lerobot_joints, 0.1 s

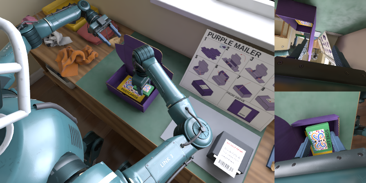R joints 74 17 -75 89 -107 100 -27, 468 -31 844, 1 -1 -100, -99 -10 -1, 53. L joints 74 44 -76 47 140 -84 86, 584 257 890, 2 -87 -50, 100 2 1, 70. Torso joints 313. Base. Camera 147 -280 1480, 38 35 -85, 63 -78 -4
{"right_j1.pos": 73.8, "right_j2.pos": 16.6, "right_j3.pos": -75.3, "right_j4.pos": 89.0, "right_j5.pos": -106.7, "right_j6.pos": 99.7, "right_j7.pos": -26.9, "right_grip.pos": 48, "left_j1.pos": 74.1, "left_j2.pos": 43.6, "left_j3.pos": -76.0, "left_j4.pos": 46.5, "left_j5.pos": 140.2, "left_j6.pos": -84.0, "left_j7.pos": 86.0, "left_grip.pos": 63, "t1.pos": 313.5, "forward.pos": 0.0, "left.pos": 0.0, "turn_left.pos": 0.0}

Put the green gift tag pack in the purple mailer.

{"right_j1.pos": 74.3, "right_j2.pos": 7.2, "right_j3.pos": -76.9, "right_j4.pos": 79.7, "right_j5.pos": -108.3, "right_j6.pos": 98.0, "right_j7.pos": -24.7, "right_grip.pos": 40, "left_j1.pos": 74.0, "left_j2.pos": 43.6, "left_j3.pos": -76.0, "left_j4.pos": 46.5, "left_j5.pos": 140.2, "left_j6.pos": -84.0, "left_j7.pos": 86.0, "left_grip.pos": 63, "t1.pos": 313.5, "forward.pos": -0.1, "left.pos": -0.1, "turn_left.pos": 0.0}
